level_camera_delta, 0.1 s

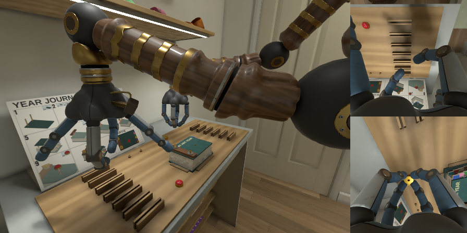R -1 282 784, -1 100 1, -17 0 -99, 20, tips 0 -19 179, 20 0 178, 1 20 179, -20 0 178. L -162 211 342, 1 100 -1, 12 -1 -99, 38, tips 0 29 163, 146 0 158, 0 -29 163, -146 0 157. Base. Camera 1168, 0 30 95, 100 1 0

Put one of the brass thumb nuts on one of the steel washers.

R500467472499484499485t500512494i483502491m498482491r515498492 L500500500500500500499t500500500i500500500m500500500r500500500 B500500500
